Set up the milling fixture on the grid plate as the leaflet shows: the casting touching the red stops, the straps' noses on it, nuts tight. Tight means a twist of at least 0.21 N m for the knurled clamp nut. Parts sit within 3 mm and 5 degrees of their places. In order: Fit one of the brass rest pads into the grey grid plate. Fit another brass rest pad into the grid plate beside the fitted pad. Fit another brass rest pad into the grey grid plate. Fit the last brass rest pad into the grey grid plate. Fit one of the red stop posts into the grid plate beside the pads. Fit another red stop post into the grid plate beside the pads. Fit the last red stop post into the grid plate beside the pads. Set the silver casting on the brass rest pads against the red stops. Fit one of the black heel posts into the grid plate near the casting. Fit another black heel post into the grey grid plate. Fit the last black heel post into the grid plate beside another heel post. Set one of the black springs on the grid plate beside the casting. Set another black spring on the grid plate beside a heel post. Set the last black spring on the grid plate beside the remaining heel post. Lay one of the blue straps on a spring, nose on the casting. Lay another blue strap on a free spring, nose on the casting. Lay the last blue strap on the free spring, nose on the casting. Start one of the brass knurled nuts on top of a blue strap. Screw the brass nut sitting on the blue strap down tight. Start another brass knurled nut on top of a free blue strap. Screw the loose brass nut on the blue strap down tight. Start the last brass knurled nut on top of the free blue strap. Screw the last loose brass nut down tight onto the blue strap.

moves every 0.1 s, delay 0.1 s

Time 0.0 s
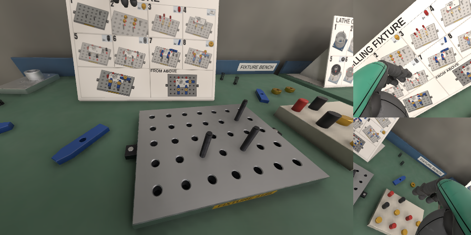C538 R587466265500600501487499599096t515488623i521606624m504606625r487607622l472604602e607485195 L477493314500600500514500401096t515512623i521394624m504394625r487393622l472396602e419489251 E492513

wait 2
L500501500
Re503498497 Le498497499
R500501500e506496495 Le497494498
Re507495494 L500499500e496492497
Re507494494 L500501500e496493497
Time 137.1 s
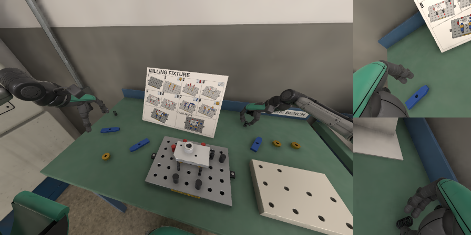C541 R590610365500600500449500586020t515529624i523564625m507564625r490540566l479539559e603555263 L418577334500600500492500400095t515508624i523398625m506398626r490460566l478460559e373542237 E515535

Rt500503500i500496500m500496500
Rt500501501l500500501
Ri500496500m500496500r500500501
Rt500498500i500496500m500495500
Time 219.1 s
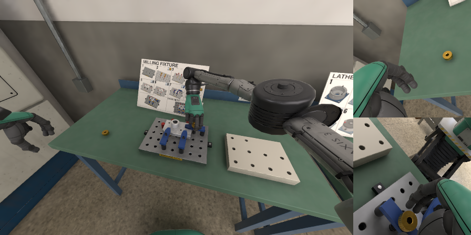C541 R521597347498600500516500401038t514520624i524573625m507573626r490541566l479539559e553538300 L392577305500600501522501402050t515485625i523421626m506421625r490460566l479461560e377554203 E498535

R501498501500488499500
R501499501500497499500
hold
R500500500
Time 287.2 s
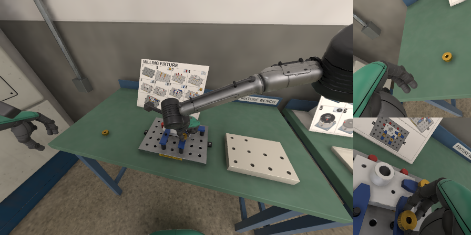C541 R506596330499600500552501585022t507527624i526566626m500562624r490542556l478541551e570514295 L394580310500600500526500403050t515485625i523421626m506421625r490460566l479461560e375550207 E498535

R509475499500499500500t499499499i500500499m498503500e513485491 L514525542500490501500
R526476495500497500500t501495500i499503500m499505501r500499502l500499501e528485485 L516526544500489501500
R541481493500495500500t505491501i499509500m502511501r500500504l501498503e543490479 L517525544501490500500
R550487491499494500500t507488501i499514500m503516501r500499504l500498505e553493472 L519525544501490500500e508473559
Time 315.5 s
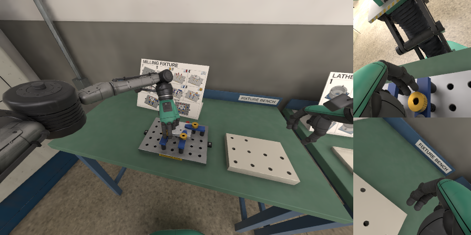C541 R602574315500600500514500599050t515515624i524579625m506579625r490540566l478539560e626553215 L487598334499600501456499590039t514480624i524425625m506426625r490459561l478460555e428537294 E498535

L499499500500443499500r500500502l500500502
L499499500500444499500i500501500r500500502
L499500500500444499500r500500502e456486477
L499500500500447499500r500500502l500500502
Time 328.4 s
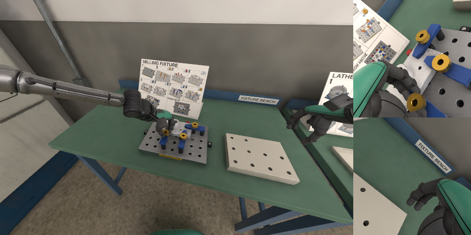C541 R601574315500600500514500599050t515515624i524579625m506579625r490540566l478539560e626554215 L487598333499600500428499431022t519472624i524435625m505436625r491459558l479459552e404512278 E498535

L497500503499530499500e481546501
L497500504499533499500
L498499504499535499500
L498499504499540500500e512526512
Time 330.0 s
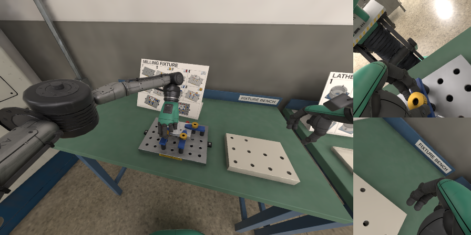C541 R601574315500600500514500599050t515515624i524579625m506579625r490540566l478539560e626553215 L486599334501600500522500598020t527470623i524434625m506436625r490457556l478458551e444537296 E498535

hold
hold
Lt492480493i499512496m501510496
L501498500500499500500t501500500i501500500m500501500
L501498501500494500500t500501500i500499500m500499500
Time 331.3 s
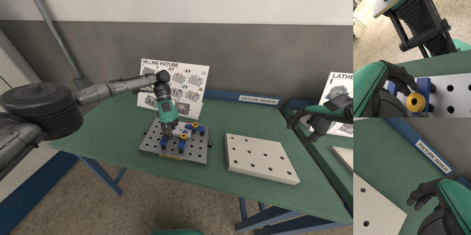C541 R602574315500600500514500599050t515515624i524579625m506579625r490540566l478539560e626553215 L486598334499600500467500594040t518480624i524425625m506425625r490459562l478460555e433538295 E498535

Lt498500500m500502500r500500502l500500502
Lt498497500i500502500r500500503l501501503
Lt499495500i500504500m500504500
Li500504500m500504500
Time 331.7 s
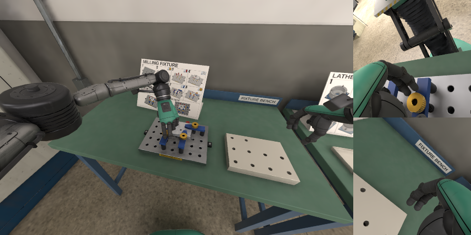C541 R602574315500600500514500599050t515515624i524579625m506579625r490540566l478539560e626554215 L486598334499600500467500595037t516479624i524427625m506427625r490459564l478460558e433538295 E498535

Lt500496500i500505500m500504500
Lt500496500i500504500m500504500
Lt500496500i500505500m500504500
Lt500499500i500501500m501500500
Lt501484495i499508498m500507497r500500498l500500499
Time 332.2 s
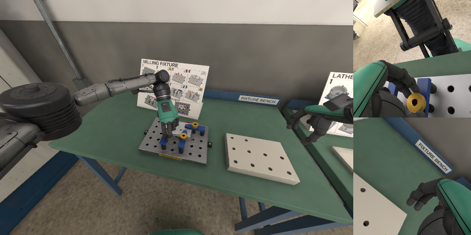C541 R602574315500600500514500599050t515515624i524579625m506579625r490540566l478539560e626554215 L486598334500600500467500595027t515474625i524432626m506431625r490459566l479461560e433539295 E498535

Lt503468487i498516495m499514494r500500497l500500497
Lt505458479i497522492m499520491l501500497
Lt505460480r500500497
L501500499500503499500i496523492m500521491r500500497l501499497e502497500
L501500498500508499500e506496501
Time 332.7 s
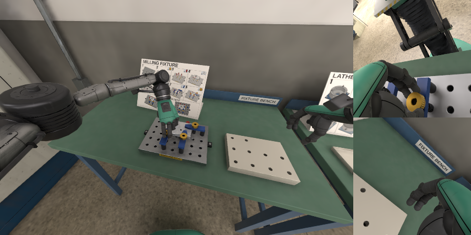C541 R602574315500600500514500599050t515515624i524579625m506579625r490540566l478539560e626553215 L486598334500600500469500595023t516470624i525433625m506432625r490459562l479461556e434538295 E498535

L501500498500514500500t504460480r500500497
L501500498500520501500r500500497l500500498
L501500499500525501500
L500500499500528500500t499459479m499518492r500499497l500500498
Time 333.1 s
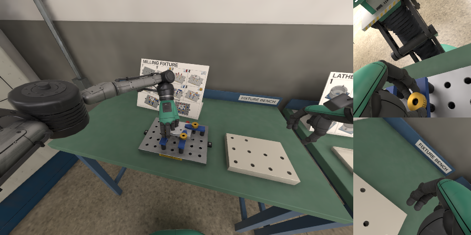C541 R602574315500600500514500599050t515515624i524579625m506579625r490540566l478539560e626553215 L486598334500600500491500600022t521471624i524433625m506435624r490459559l479460554e438537295 E498535

L499500499500525500500
L499500499500520501500t493460480i497523491l500499499
L499500499500512501500t490460480m501515493r500499499l500499499e507496500
hold
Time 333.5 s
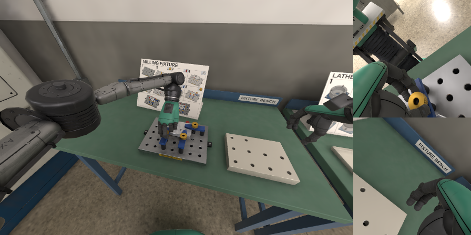C541 R601574315500600500514500599050t515515624i524579625m506579625r490540566l478539560e626553215 L487598334500600500523500597020t526470623i522433625m504437624r490459557l479460552e445537296 E498535

L498499500500501500500t488460480i499524491r499499499l500499499
hold
Lt492467486i499519494m501511495
Lt495489497i499507498m500504498r501500500
Lt500501500i499500500m500499500l500501501
Lt500501500i499499500
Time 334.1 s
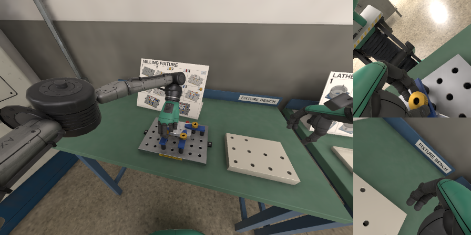C541 R601574315500600500514500599050t515515624i524579625m506579625r490540566l478539560e626553215 L487598334501600499524500597021t526471624i522432626m504437624r490458556l478458551e445537296 E498535

Lt500502500i500498500m500498500
L499500500t500501500i500498500m500498500
Lt498506500i500495500m500494500r500501502l501500501
Lt493512500i501490500m501486500r500503503
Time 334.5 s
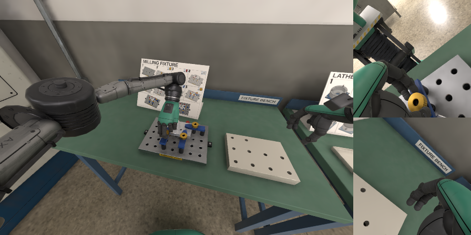C541 R602574315500600500514500599050t515515624i524579625m506579625r490540566l478539560e626553215 L487598334500600500525500597027t526474624i521430626m504434624r491458556l478459552e446536296 E498535

Lt492512501m502486501r499502506l501501505
Lt492508501i502495500m502492501
Lt495503500r500500504l500501503
Lt497500500r500500502l500500502
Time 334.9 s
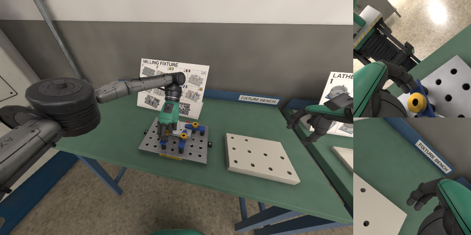C541 R602574315500600500514500599050t515515624i524579625m506579625r490540566l478539560e626553215 L487598334500600500525500597050t519485625i523420626m506420625r490460562l479460556e445537296 E498535

L500498500t498500500r500500502l500500502
L498488499500499500500r500500502
L494478498500497500500t499500500r500500502l500500502
L481477494500492500500
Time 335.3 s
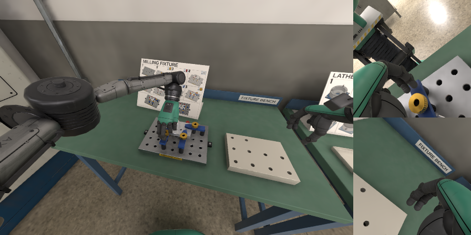C541 R602574315500600500514500599050t515515624i524579625m506579625r490540566l478539560e626553215 L486595334500600500524500597050t515486625i523420626m506421625r490460565l478461558e443534296 E498535

L467481491500486500500e455487495
L459487489500482500500e448490491
L457492488499481500500e448495487
L457495488499481500500e451496484
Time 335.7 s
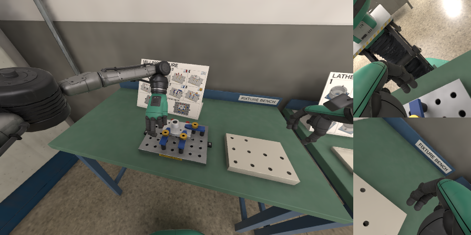C541 R602575315500600500514500599050t515515624i524579625m506579625r490540566l478539560e626554215 L472588330500600501503499600050t515486625i523420626m506421625r490460566l478461559e422531292 E498535

L458494488499481500500
L458493488499481500500
L457494488499481500500
L457494488500482500500
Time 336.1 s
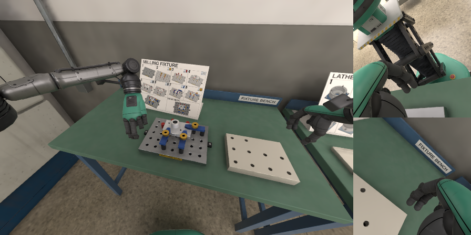C541 R602575315500600500514500599050t515515624i524579625m506579625r490540566l478539560e626554215 L454585324500600500474500597050t515486625i523420626m506421625r490460566l478461559e402530282 E498535

L457494488500482500500e464498470
L458494488499481500500e468496469
L458494488499481500500
L458494488499481500500
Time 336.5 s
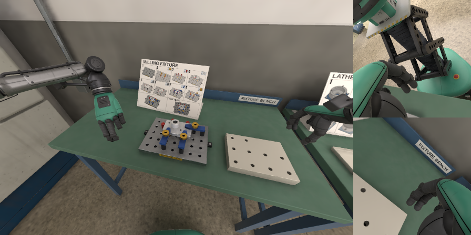C541 R602574315500600500514500599050t515515624i524579625m506579625r490540566l478539560e626554215 L435583319500600500448500585050t515486625i523420626m506421625r490460566l478461559e388530268 E498535

L458493488500481500500
L458494488500482500500
L458494488499482500500
L458494488499481500500
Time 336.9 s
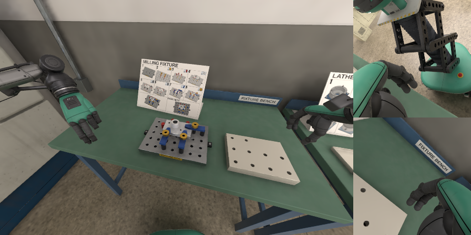C541 R602574315500600500514500599050t515515624i524579625m506579625r490540566l478539560e626554215 L417580313500600500426500567050t515486625i523420626m506421625r490460566l478461559e378532253 E498535

L458494488500481501500
L458494488500482501500
L459494488500483500500
L467495490500485500500
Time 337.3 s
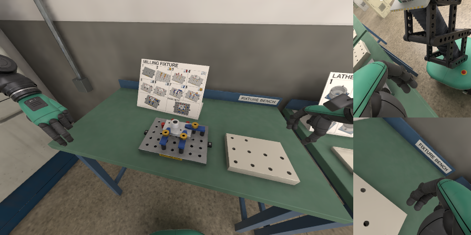C541 R602574315500600500514500599050t515515624i524579625m506579625r490540566l478539560e626554215 L401578308500600500412500547050t515486625i523420626m506421625r490460566l478461559e375533242 E498535

L476497493500489500500
L488498497500495500500
hold
hold
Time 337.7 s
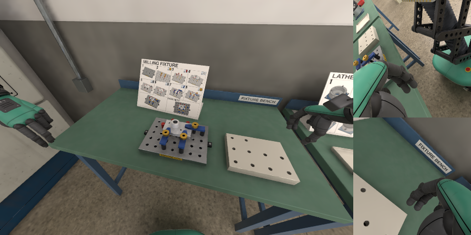C541 R602574315500600500514500599050t515515624i524579625m506579625r490540566l478539560e626554215 L390576305501600500405500532050t515486625i523420626m506421625r490460566l478461559e373534236 E498535

L500500500
hold
hold
hold
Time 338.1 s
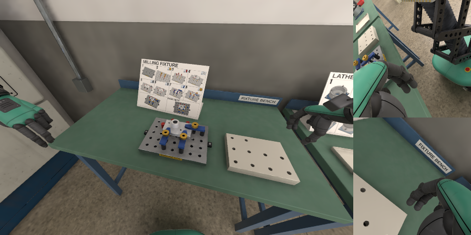C541 R602574315500600500514500599050t515515624i524579625m506579625r490540566l478539560e626554215 L390576305500600500405500532050t515486625i523420626m506421625r490460566l478461559e373534235 E498535

hold
hold
hold
hold
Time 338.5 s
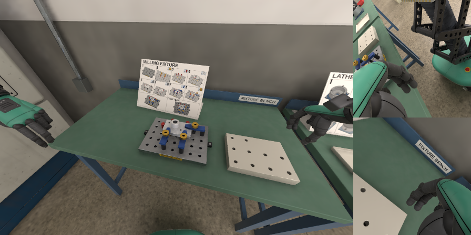C541 R602574315500600500514500599050t515515624i524579625m506579625r490540566l478539560e626553215 L390576305500600500405500532050t515486625i523420626m506421625r490460566l478461559e373534235 E498535

hold
hold
hold
hold
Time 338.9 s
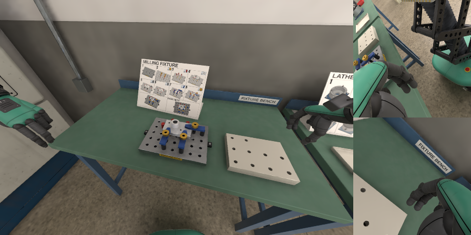C541 R602574315500600500514500599050t515515624i524579625m506579625r490540566l478539560e626553215 L390576305500600500405500532050t515486625i523420626m506421625r490460566l478461559e373534235 E498535

done
